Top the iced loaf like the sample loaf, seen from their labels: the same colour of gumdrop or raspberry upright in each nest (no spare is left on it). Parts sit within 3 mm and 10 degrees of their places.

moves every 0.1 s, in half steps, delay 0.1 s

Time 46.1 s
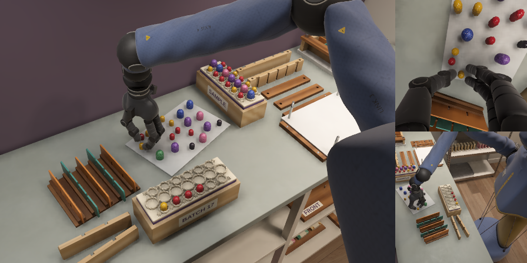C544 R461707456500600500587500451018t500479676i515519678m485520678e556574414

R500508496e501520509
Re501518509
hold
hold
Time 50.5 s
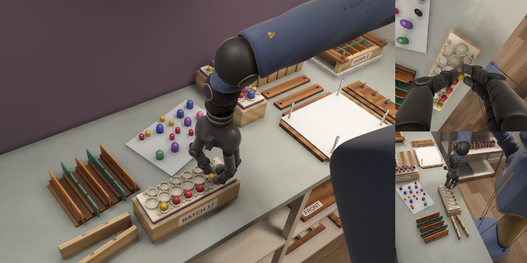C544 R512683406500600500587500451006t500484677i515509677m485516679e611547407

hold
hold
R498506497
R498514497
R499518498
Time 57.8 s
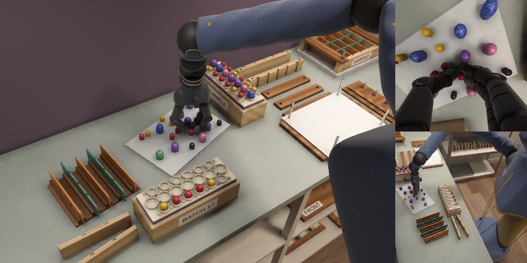C544 R498709473500600499595500533009t500483677i515511678m485518678e588577424

hold
hold
hold
Rm500496499
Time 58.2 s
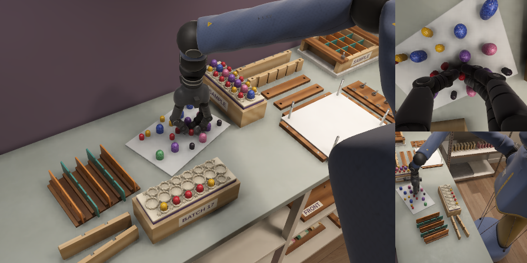C544 R498709473500600499595500533006t500485677i515509677m485518678e588577424

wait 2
R501494497
R501488497
R498476497
R498462497
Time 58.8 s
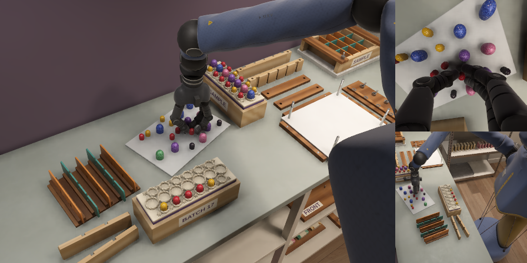C544 R498708473500600499595501533006t500485677i515510677m485517678e588576424

R502440487502506499500
R508424474502512499500
R517414449500524500500
R525416423497536499500
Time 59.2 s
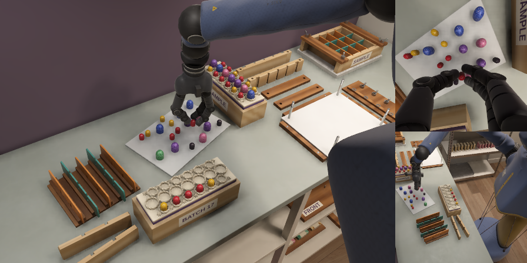C544 R499694469500600501597500526006t500485677i515510677m485517678e591569421

R531428401497544499500
R534442390499548498500
R537460384499548498500e565480488
R538478381497548499500e560488491
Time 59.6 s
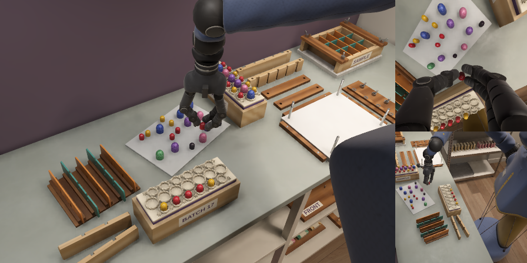C544 R507680447500600501600501493006t500485677i515510677m485517678e607560417

R537490384497544499500e555500496
R535498392497540499500e546506499
R530504404497532499500e535508501
R525506419496524498500e527508503
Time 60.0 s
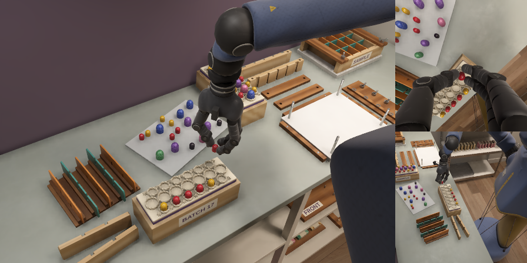C544 R514678426499600502593501464006t500485677i515510677m485517678e619558415

R519514436496516498500e516512504
R512520454497510499500e511514507
R506520471
R502516487
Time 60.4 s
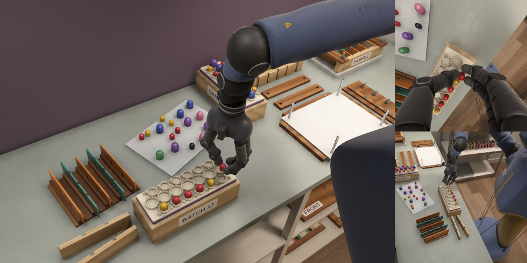C544 R519681412500600501588501452006t500485677i515510677m485517678e623559415

R499508494
hold
R498498497
hold
R499498498
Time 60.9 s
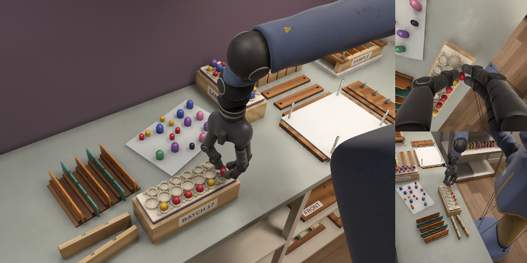C544 R520683410500600500588500452006t500485677i515510677m485517678e623561416

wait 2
R497506499
R497514499
R497516499
R497514499
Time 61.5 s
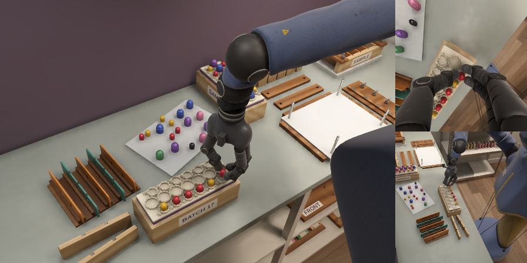C544 R520685411500600500588500452006t500485677i515510677m485517678e622562417

R497510499
R499506498
hold
R498498497
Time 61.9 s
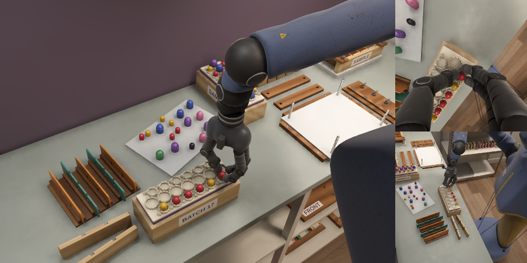C544 R519688411500600500588500452006t500485677i515510677m485517678e622564418

hold
hold
hold
Rt500501500m500498500
Rt500501500m500499500
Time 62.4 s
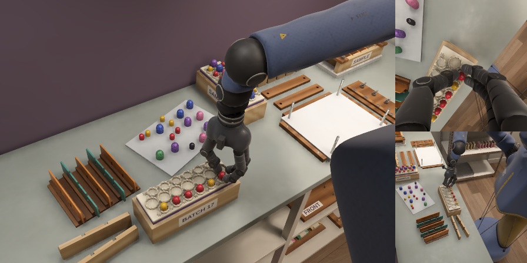C544 R519688411500600500588500452006t500485677i515510677m485517678e622564418

Rt500498500i500502500m500501500
Rt500497500i500503500m500503500
Rt500496500i500505500m500504500
Rt500496500m500504500
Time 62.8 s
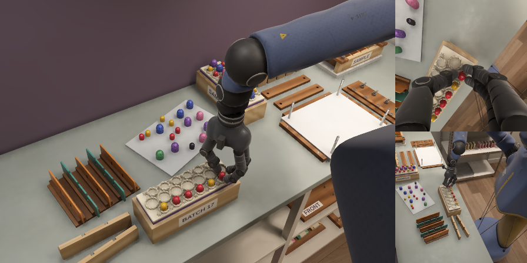C544 R519688411500600500588500452011t500482677i515512677m485520679e622564418

Ri500506501m500501500
Ri500505501m500498500
hold
hold
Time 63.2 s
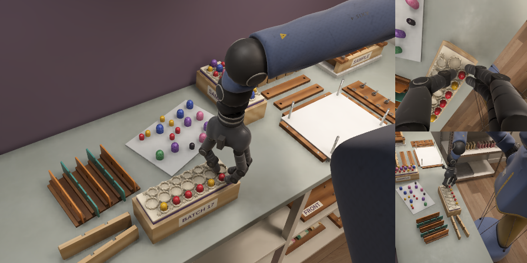C544 R519688411500600500588500452018t500479677i515518678m485521679e622564418

R499482498
R495466503i500501500
R486456524500504500500
R475456549500510500500e488484491
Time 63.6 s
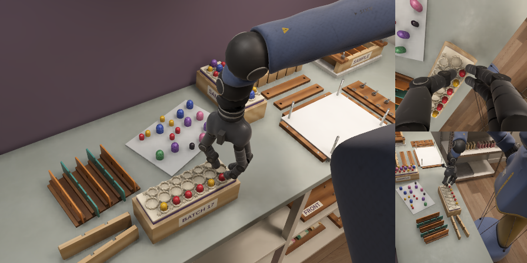C544 R519683412500600500587500451018t500479677i515519678m485520679e622562417

R460470579500518500500e469494499
R448486602500522500500e451510512
R445498613502526499500e441520518
R446502614502530499500e436524516
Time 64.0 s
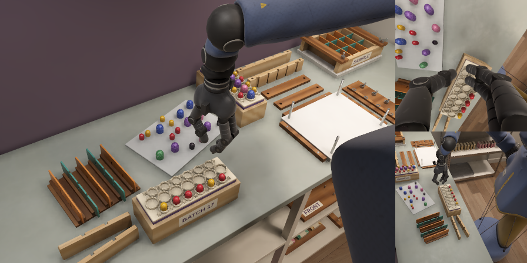C544 R511678428500600499581500442018t500479677i515519678m485520679e616561417

R444510611503530501500e432530518
R444518611503530501500
R450532601503526501500
R454544593504524500500
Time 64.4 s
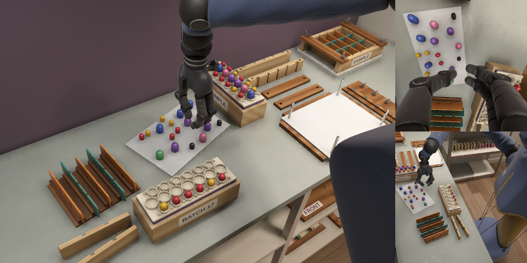C544 R498681456500600498564499423018t500479677i515519678m485520679e601566420

R463550577504520500500
R472552555504514500500
R481550534504510500500
R488544519503506501500
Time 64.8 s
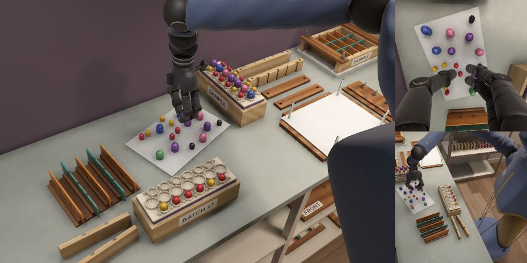C544 R491691471500600499554499416018t500479677i515519678m485520679e587577424

R495532507
R498520501
R497508499
hold
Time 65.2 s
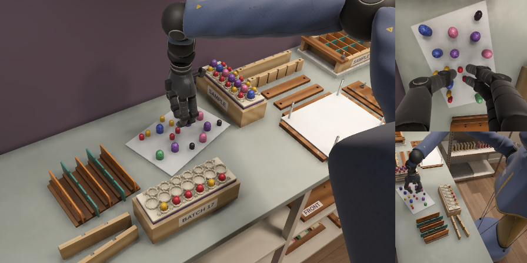C544 R489699474500600499552500415018t500479677i515519678m485520679e585583426

R498498497
hold
hold
R499498498
hold
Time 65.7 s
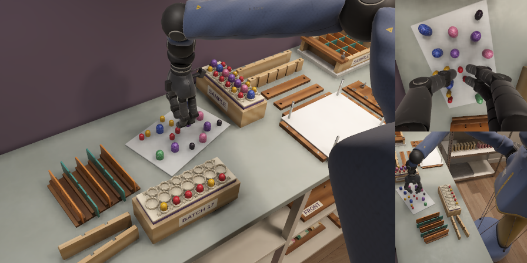C544 R489699474500600500552500415018t500479677i515519678m485520679e585583427

hold
R499510498e491506501
R497522499
R497528499
R497530499
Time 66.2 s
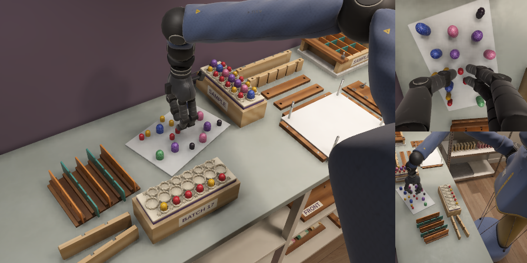C544 R489702474500600500552500415018t500479677i515519678m485520679e584584427

R498526497
R498520497
R499512498
R499506498
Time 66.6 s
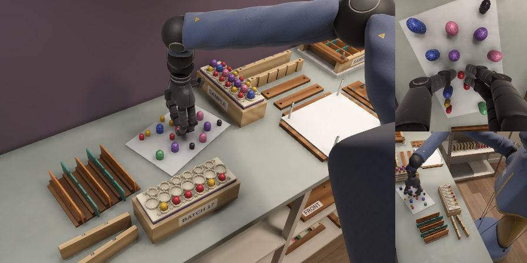C544 R489708474500600500552500415018t500479677i515519678m485520679e584587428

hold
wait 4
Rt500506500i500495500m500494500
R500498496
Rt500506500i500495500m500494500
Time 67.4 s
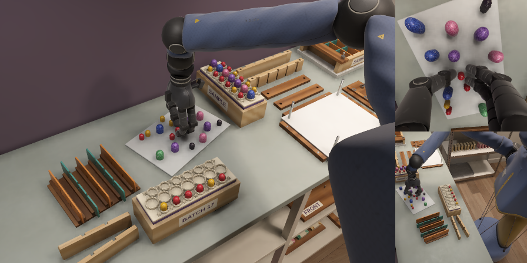C544 R489709474500600500552500415016t500480677i515519678m485519679e584588428

Rt500501500i500495500m500499500
Rt500500499i500495500m500499499
Ri500495500
Ri500494500
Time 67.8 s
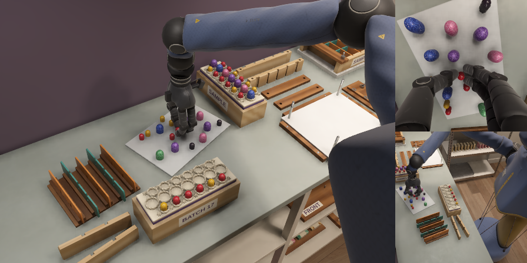C544 R489709474500600500552500415009t500483678i515513678m485516679e584588428

Rt500505499i500499499m500496499
hold
Rt500504499
hold
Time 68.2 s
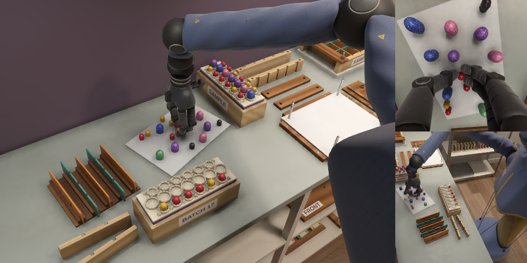C544 R489709474500600500552500415006t500484677i515509678m485516679e584588428

hold
R499494498
R499488498
R498476497
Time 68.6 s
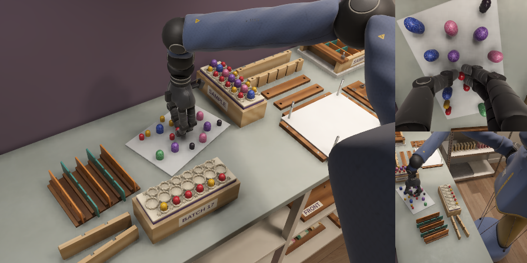C544 R489709474500600500552500415006t500484677i515510677m485517679e584588428

R497464495
R496444489500498500500
R495428475500494500500
R491420448500488500500
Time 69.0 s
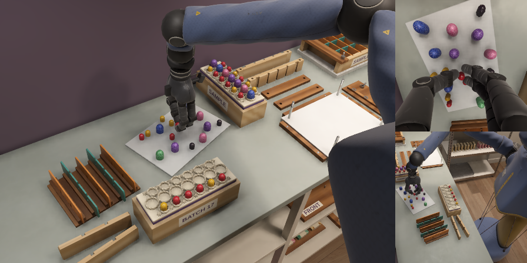C544 R489703474500600500552500415006t500484677i515510677m485517679e585584427

R484422419500482500500
R480432401499478498500e501444474
R476442389499474498500
R473458382499474498500
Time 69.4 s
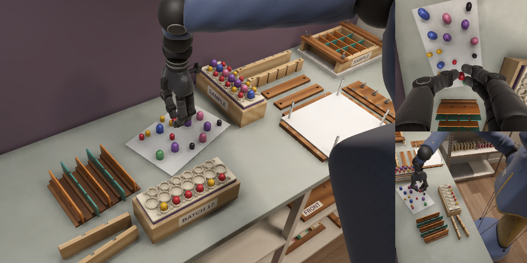C544 R486685458499600500563501422006t500484677i515510677m485517679e588571422

R473470377497474499500
R475484376497474499500
R475492376497474499500e483482487
R475498381497476499500
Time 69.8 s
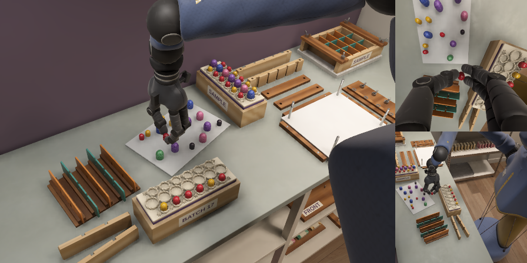C544 R481678432500600501577501436006t500484677i515510677m485517679e587563418

R477500391498480501500
R481504407498484501500
R483508422497488499500
R486514439499492498500
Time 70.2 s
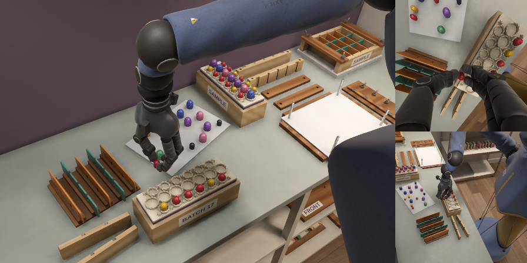C544 R477678409499600501586501448006t500484677i515510677m485517679e583561415

R489518453
R493518472498498501500
R497514488
R500506496
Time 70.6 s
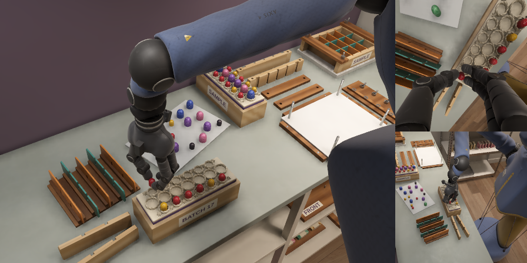C544 R475682399500600500588500452006t500484677i515510677m485517679e578562415

R498502497
hold
hold
R499498498m500495498
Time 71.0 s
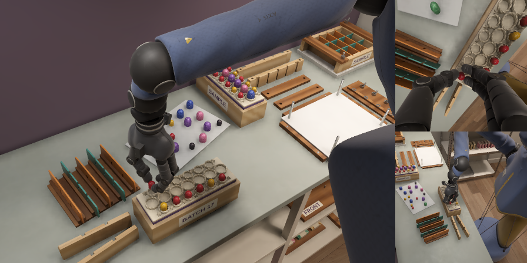C544 R475683398500600500588500452006t500484677i515510677m485517679e578563416

hold
hold
hold
R500506500e497500499
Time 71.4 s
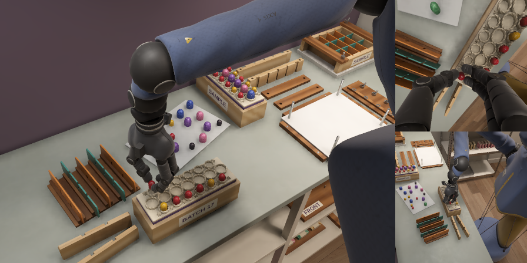C544 R475683398500600500588500452006t500484677i515510677m485516679e578563416

R502514499
R502516499
R500514500
R499510498
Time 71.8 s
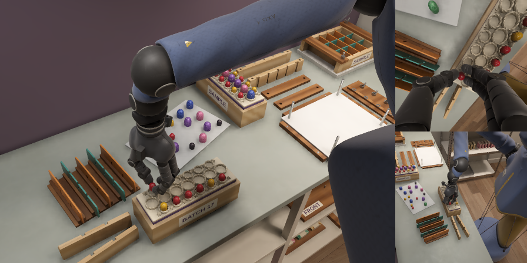C544 R475686399500600500588500452006t500484677i515510677m485516679e578564416

R498506497
R498502497
hold
hold
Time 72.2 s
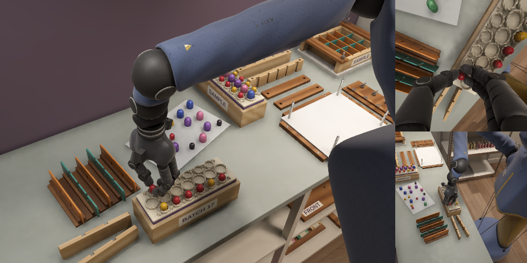C544 R475688399500600500588500452006t500484677i515510677m485516679e578565417

hold
hold
Rt500501500m500497499
Rt500501500m500499500
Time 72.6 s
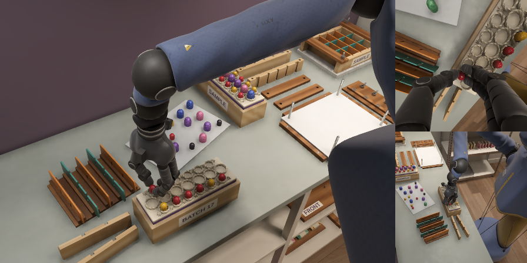C544 R475688399500600500588500452006t500484677i515510677m485516679e578565417

Rt500498500i500502500m500502500
Rt500497500i500503500m500503500
Rt500496500i500505500m500504500
Rt500496500i500508501m500504500
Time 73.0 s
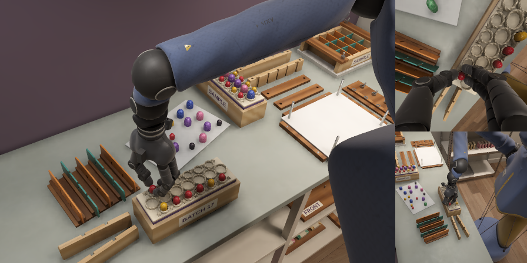C544 R475688399500600500588500452009t500483677i515510677m485517679e578565417

Rt500498499m500501499
hold
hold
Ri500501500
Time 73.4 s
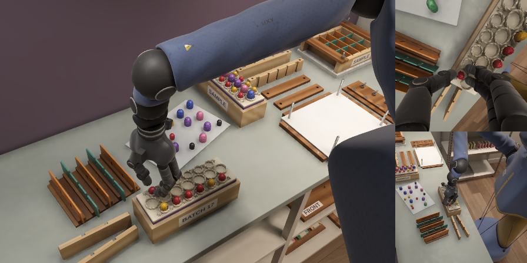C544 R475688399500600500588500452017t500479676i515519678m485520678e578565417

Ri500501500
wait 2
R499482498
R499466503
R501456525500496500500
R505456553500492500500
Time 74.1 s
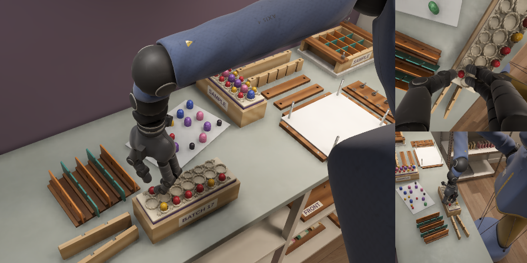C544 R475684399499600500588500452018t500479676i515519678m485520678e579563416

R509470587500486500500
R512486613502480499500e515492498
R514496624502476499500e509496499
R513500622502474499500e502504503
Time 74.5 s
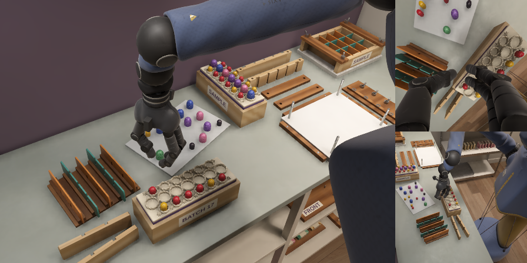C544 R477678414500600499592500460018t500479676i515519678m485520678e583560415

R514510624502472499500e494512506
R512520620503474501500e486518508
R511534611503476501500e482526513
R510542598503478501500e478534515
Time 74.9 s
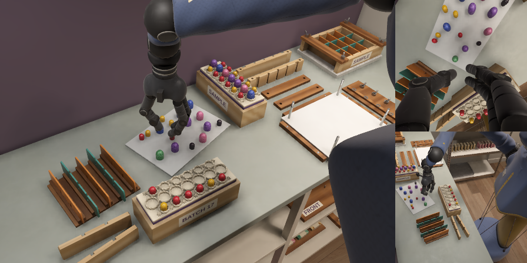C544 R481680446500600499598500481018t500479676i515519678m485520678e583562416

R509548580503482501500e479538516
R506552559503486501500
R503550537503492501500
R500544521503496501500
